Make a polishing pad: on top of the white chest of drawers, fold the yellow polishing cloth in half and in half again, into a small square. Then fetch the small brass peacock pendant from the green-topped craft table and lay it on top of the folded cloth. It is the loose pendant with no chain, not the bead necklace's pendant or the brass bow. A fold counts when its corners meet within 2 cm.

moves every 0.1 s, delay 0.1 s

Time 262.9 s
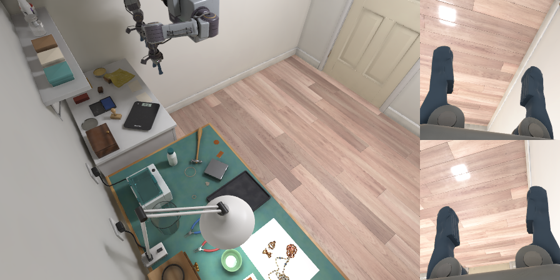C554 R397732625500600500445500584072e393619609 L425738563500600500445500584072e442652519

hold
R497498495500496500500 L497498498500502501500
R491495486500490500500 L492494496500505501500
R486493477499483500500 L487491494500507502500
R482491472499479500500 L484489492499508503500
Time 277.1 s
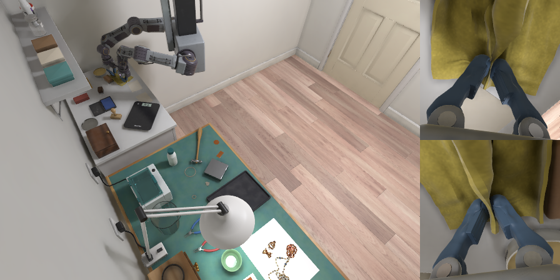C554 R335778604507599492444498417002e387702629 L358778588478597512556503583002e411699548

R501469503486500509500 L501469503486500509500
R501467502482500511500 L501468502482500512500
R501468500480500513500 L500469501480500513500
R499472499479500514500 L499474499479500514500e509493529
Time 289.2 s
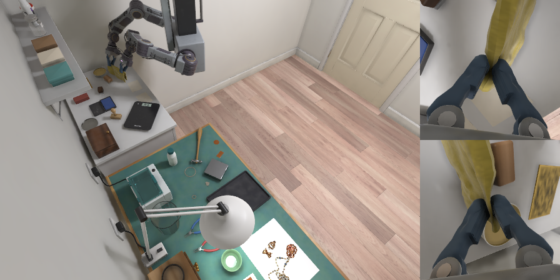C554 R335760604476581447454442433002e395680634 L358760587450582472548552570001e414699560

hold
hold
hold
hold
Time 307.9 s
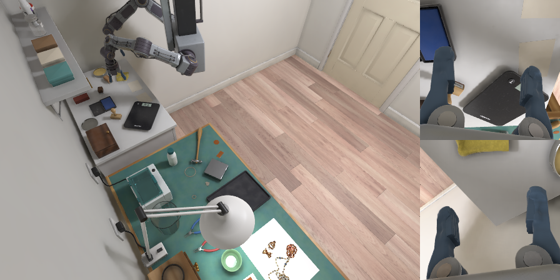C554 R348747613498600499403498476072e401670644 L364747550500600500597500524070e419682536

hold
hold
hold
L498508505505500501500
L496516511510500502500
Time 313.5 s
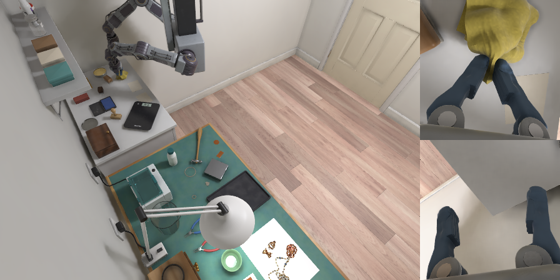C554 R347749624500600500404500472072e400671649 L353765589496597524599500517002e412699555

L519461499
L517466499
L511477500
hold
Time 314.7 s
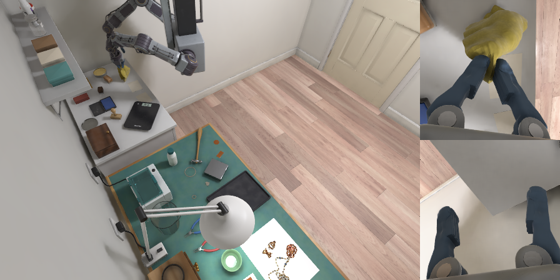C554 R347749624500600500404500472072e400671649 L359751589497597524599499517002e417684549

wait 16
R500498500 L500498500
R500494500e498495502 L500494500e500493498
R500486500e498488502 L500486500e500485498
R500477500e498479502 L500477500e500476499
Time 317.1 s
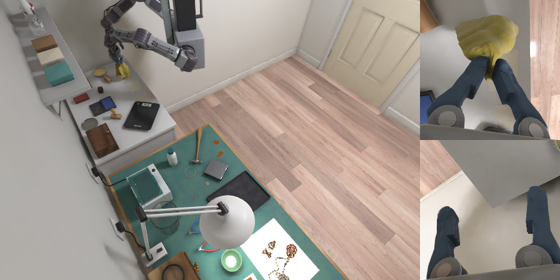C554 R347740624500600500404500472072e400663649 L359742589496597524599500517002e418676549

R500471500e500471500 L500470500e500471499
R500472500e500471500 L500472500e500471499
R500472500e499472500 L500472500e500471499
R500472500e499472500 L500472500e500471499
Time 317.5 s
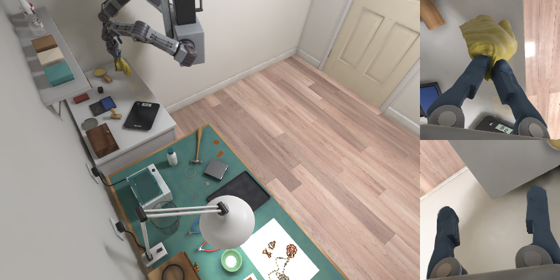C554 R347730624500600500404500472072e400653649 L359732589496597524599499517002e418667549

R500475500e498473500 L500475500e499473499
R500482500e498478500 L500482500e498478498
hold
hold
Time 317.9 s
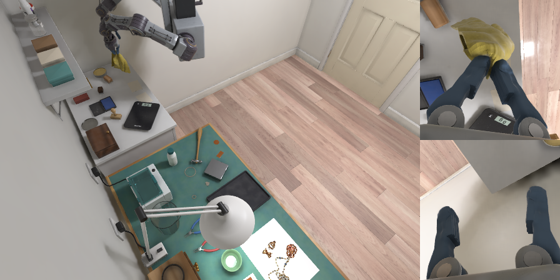C554 R347722624500600500404500472072e400645649 L359724589496597524599499517002e418658549

hold
hold
hold
hold
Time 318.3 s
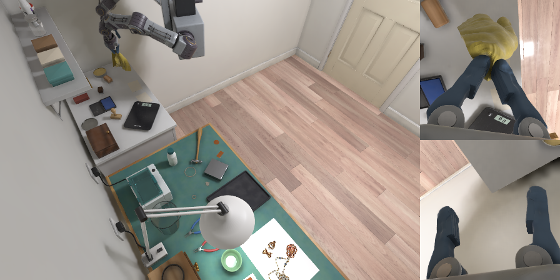C554 R347722624500600500404500472072e399643649 L359724589497597524599499517002e417657549

hold
hold
hold
hold
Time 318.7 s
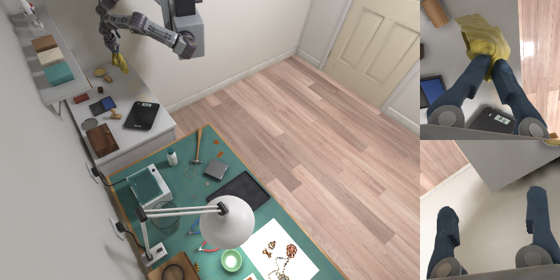C554 R347722624500600500404500472072e399643649 L359724589496597524599499517002e417657549

hold
hold
hold
hold
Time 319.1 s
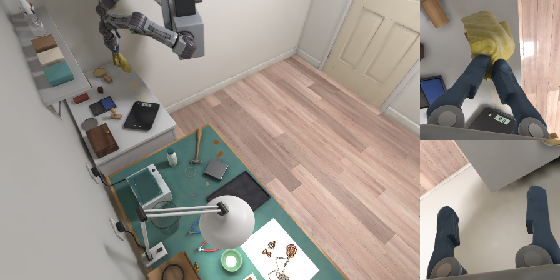C554 R347722624500600500404500472072e399643649 L359724589496597524599499517002e417657549

hold
hold
hold
hold
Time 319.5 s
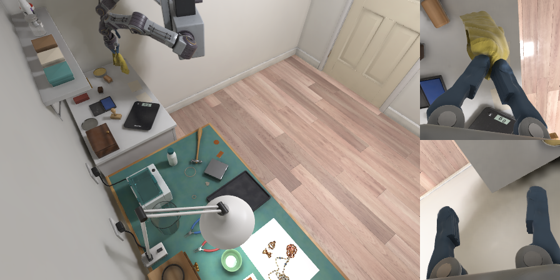C554 R347722624500600500404500472072e399643649 L359724589496597524599499517002e417657549

hold
hold
hold
hold
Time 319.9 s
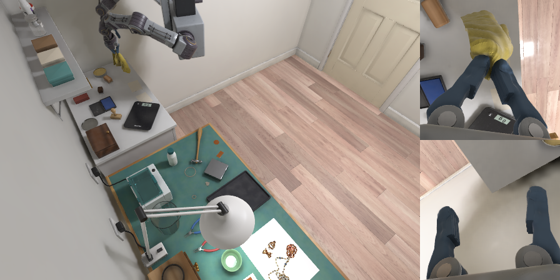C554 R347722624500600500404500472072e399643649 L359724589496597524599499517002e417657549

hold
hold
hold
hold
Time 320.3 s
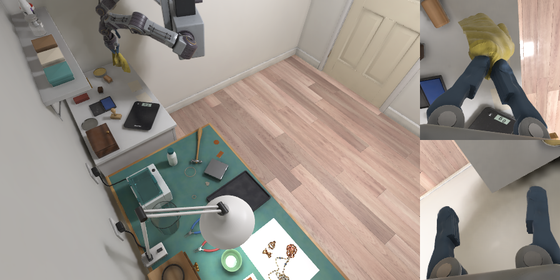C554 R347722624500600500404500472072e399643649 L359723589496597524599499517002e417657549

hold
hold
hold
hold
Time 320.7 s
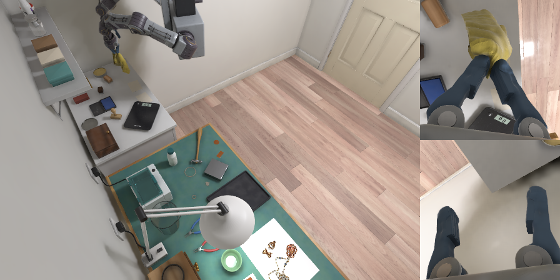C554 R347722624500600500404500472072e399643649 L359723589496597524599499517002e417657549

hold
hold
hold
hold
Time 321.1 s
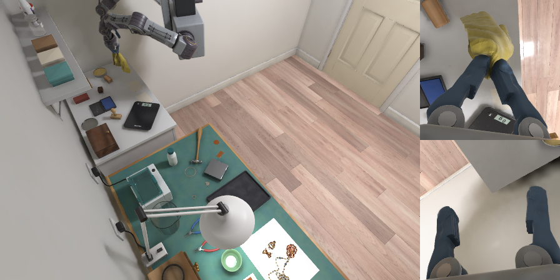C554 R347722624500600500404500472072e399643649 L359723589496597524599499517002e417657549

hold
hold
hold
hold
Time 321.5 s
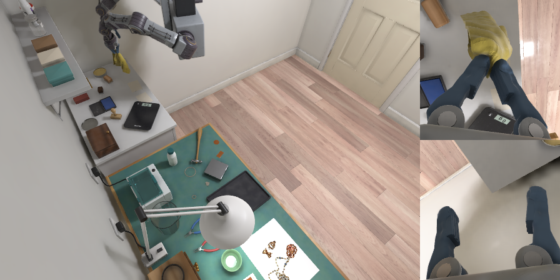C554 R347722624500600500404500472072e399643649 L359723589496597524599499517002e417657549

hold
hold
hold
hold
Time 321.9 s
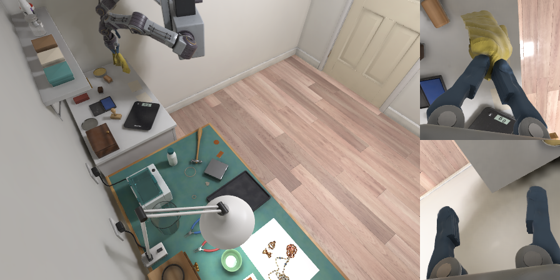C554 R347722624500600500404500472072e399643649 L359723589496597524599499517002e417657549

hold
hold
hold
hold
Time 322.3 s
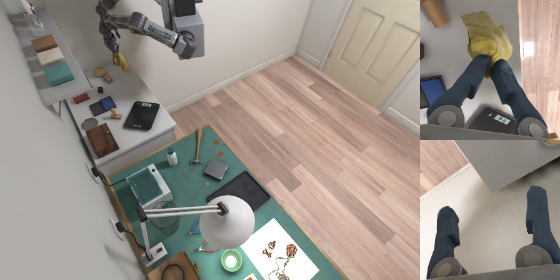C554 R347722624500600500404500472072e399643649 L359723589496597524599499517002e417657549

hold
hold
hold
hold
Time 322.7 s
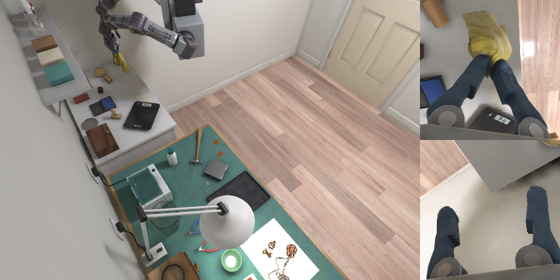C554 R347722624500600500404500472072e399643649 L359723589496597524599499517002e417657549

hold
hold
hold
hold
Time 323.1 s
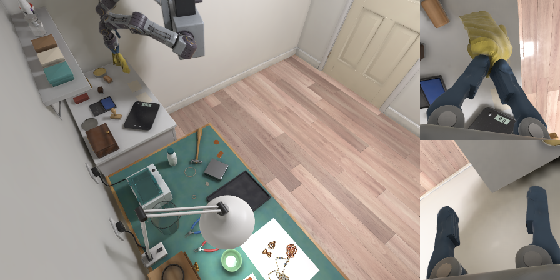C554 R347722624500600500404500472072e399643649 L359723589496597524599499517002e417657549

hold
hold
hold
hold
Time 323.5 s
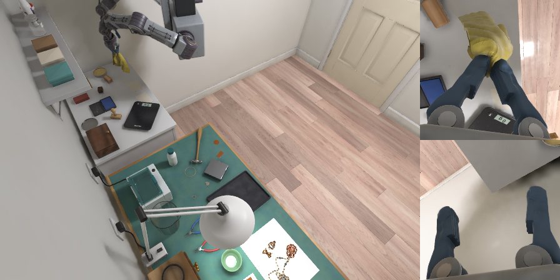C554 R347722624500600500404500472072e399643649 L359723589496597524599499517002e417657549

hold
hold
hold
hold
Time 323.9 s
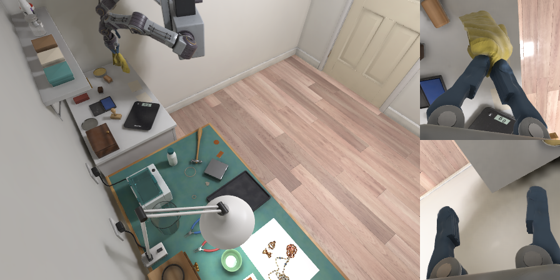C554 R347722624500600500404500472072e399643649 L359723589496597524599499517002e417657549

hold
hold
hold
hold
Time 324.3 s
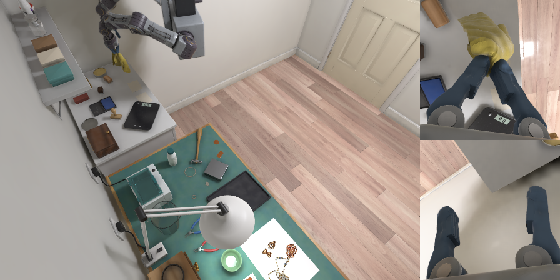C554 R347722624500600500404500472072e399643649 L359723589496597524599499517002e417657549

hold
hold
hold
hold
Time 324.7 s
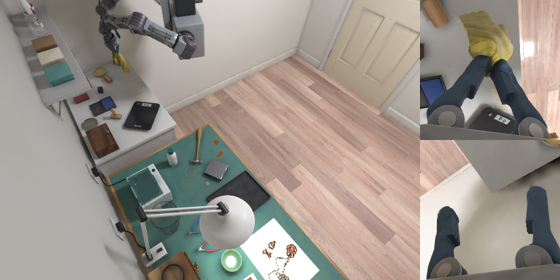C554 R347722624500600500404500472072e399643649 L359723589496597524599499517002e417657549

hold
hold
hold
hold
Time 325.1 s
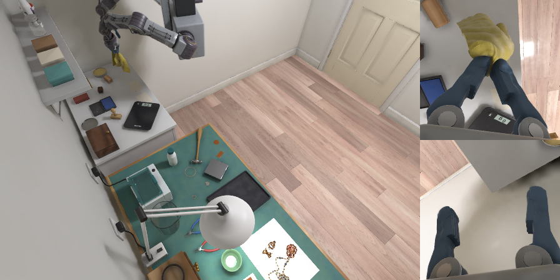C554 R347722624500600500404500472072e399643649 L359723589496597524599499517002e417657549

hold
hold
hold
hold
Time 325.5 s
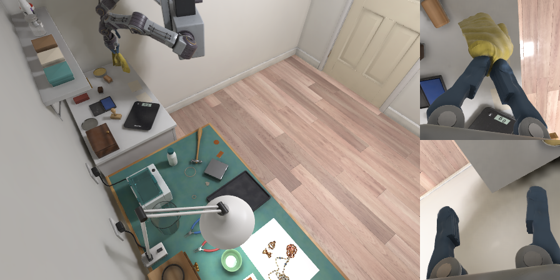C554 R347722624500600500404500472072e399643649 L359723589496597524599499517002e417657549

hold
hold
R504505493495499498500 L502500495500507501500
R509509485490498496497 L504500490500514501500
R513513479485498494500 L507500485500521500500
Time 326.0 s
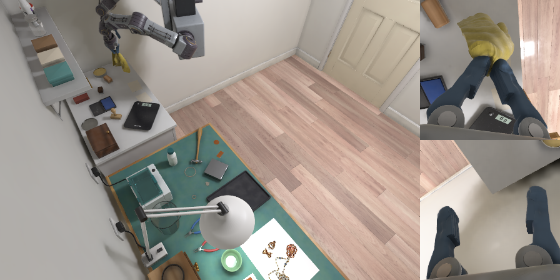C554 R347722623501600498404500472072e399643649 L360723588497597524599500514002e417657549

R515514476483498493495 L508500484500524500500
R515514476482498493500 L508500483500525500500
R515514476482498493500 L508500483500525500500
R514513477482497493500 L508500484500525500500
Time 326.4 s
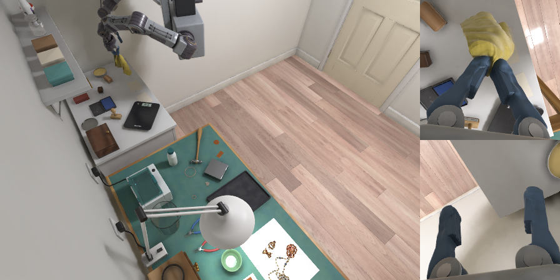C554 R352727616508598480405501469067e397646656 L362723583503597525599500488002e418655546

R514513477483498493497 L508500484500524500500
R514513478483498492500 L508500484500524500500
R514513478483498492500 L508500484500524500500
R514512478483498493500 L507500484500525500500
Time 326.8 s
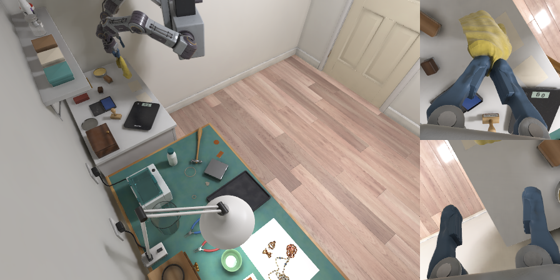C554 R356731608516592463406503467064e394652662 L364724578509597523593500463002e419653545

R513512479483498493497 L507500484500525500500
R513512479483498493500 L507500484500525500500
R513512479483498493500 L508500484500525500500
R514512479483498493500 L507500484500525500500
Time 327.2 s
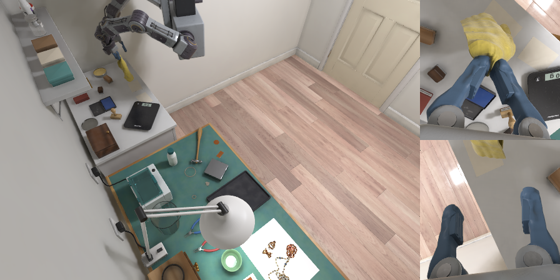C554 R360735601523582448407504464061e391659666 L367723573515597520579501439002e420652544

R514512479482497493496 L507500484500525500500
R514512479482497493500 L507500484500525500500
R513512479482498493500 L507500484499524500500
R513512479483498493500 L507500484499524500500
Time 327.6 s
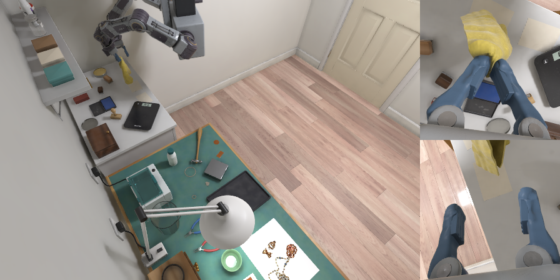C554 R364738595531569435408503460057e388668669 L369723568519597515560501420002e420651544

R514512479483498493497 L507500484500525500500
R514512479483498493500 L508501484500525500500
R514512479482498493500 L508500483500525500500
R514513478482498493500 L507500483500525500500
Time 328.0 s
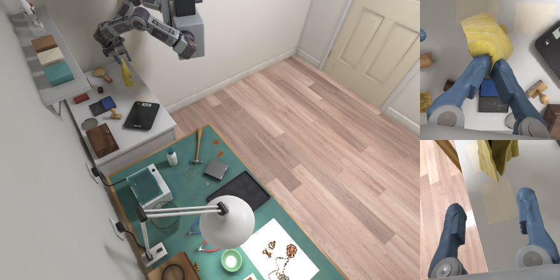C554 R368742588537554424410502457054e385678670 L371724563523597509536500407002e421650546

R514513478482498493496 L507500482500524500500
R515513477483498493500 L507500482500524500500
R514513479484498493500 L507500483500523500500
R511510485488499495500 L506500488500517500500
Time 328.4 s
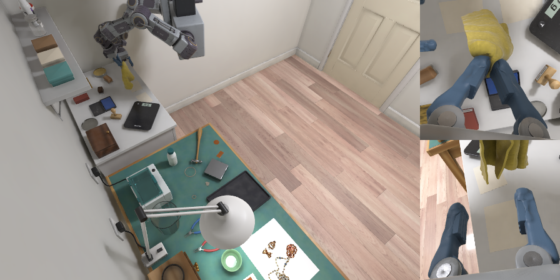C554 R373746581543535417411501455050e384689668 L373724557524597503510501401002e423648547

L503500493
hold
hold
hold
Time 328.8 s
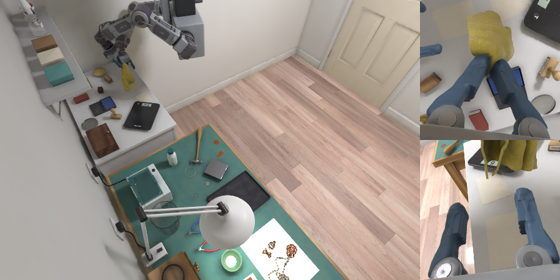C554 R375748578544527414411500454050e384697666 L374724555524597500499501400002e424647548

hold
hold
hold
hold
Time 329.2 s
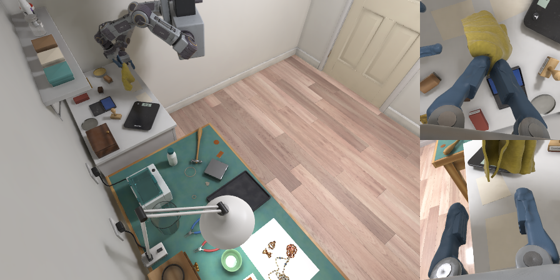C554 R375748578544527414411500454050e384697666 L374724555524597500499501400002e424647548

hold
hold
hold
hold
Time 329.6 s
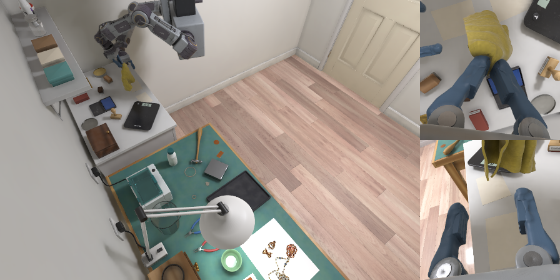C554 R375748578544527414411500454050e384697666 L374724555524597500499501400002e424647548

hold
hold
hold
hold
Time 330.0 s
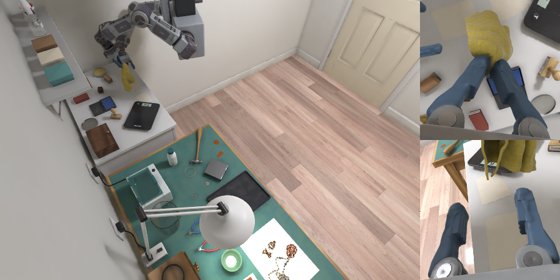C554 R375748578544527414411500454050e384697666 L374724555524597500499501400002e424647548

hold
hold
hold
hold
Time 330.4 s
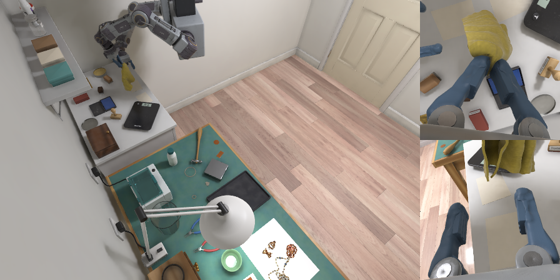C554 R375748578544527414411500454050e384697666 L374724555524597500499501400002e424647548

R504494494500500500491
R509488488500499500479e499495499
R514481481
R516479477500500500483
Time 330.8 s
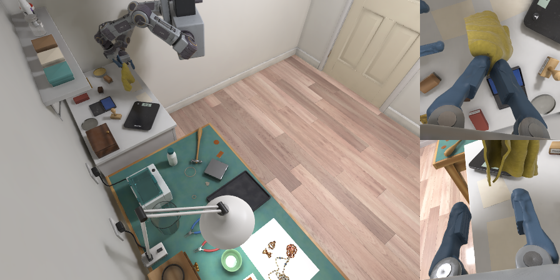C554 R376746576544527415411500454040e384696666 L374724555524597500499501400002e424647548

R516482477
R514488478
R512494481
R510499483
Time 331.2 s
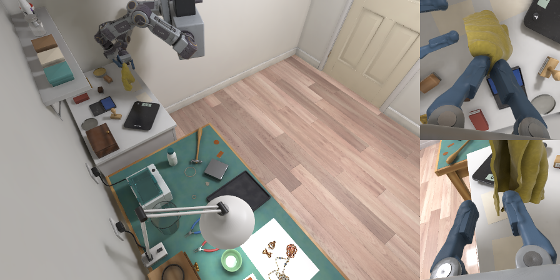C554 R381741569544527414411500454027e383694664 L374724555524597500499501400002e424647548

R509503485
R508507487
R507511492
R505514496
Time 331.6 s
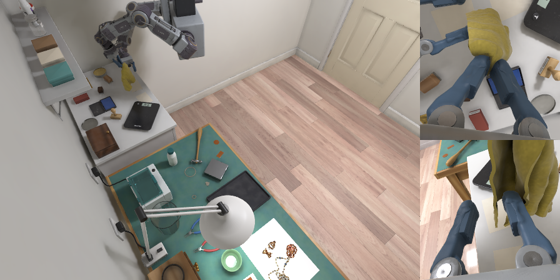C554 R384742564544527415411500454027e383694661 L374724555524597500499501400002e424647548

R504517500
R503516501500500500490
R500512500
R497507499500500500482
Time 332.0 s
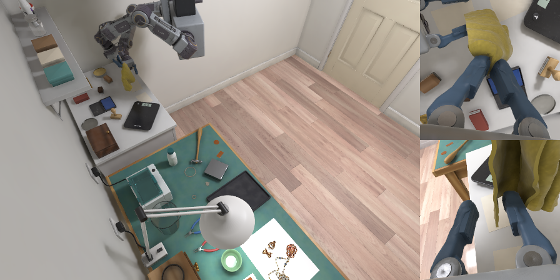C554 R385746563544527414411500454027e383697659 L374724555524597500499501400002e424647548

R495503497
R495501496500500500481
R496501496
R498501497
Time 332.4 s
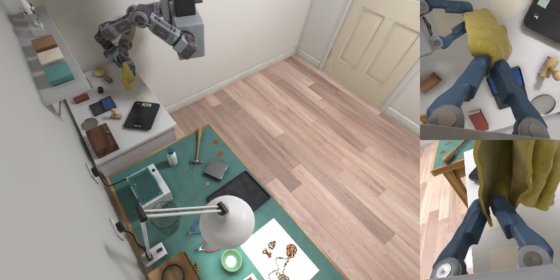C554 R384748563545527415411500454002e383698658 L374724555524597500499501400002e424647548

hold
R499500499
hold
hold
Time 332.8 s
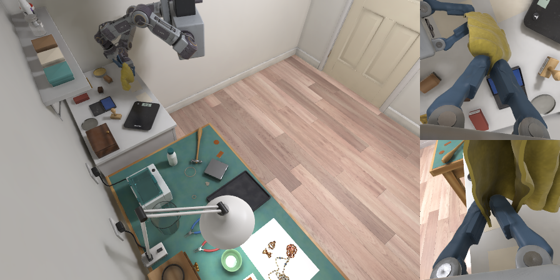C554 R383748562544527414411500454001e383699657 L374724555524597500499501400002e424647548

hold
hold
hold
hold
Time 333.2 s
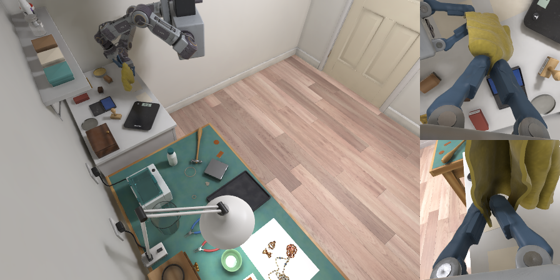C554 R383748562544527414411500454001e383699657 L374724555524597500499501400002e424647548

hold
hold
hold
hold
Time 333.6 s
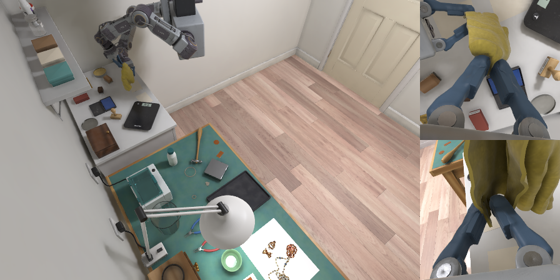C554 R383748562544527414411500454001e383699657 L374724555524597500499501400002e424647548

hold
hold
hold
hold
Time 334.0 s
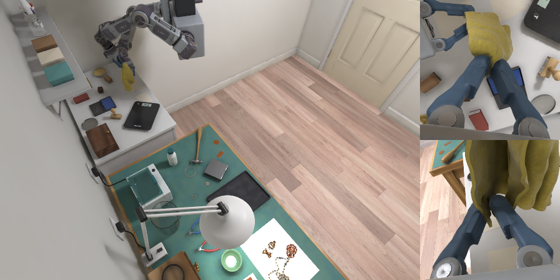C554 R383748562544527414411500454001e383699657 L374724555524597500499501400002e424647548

hold
hold
hold
hold
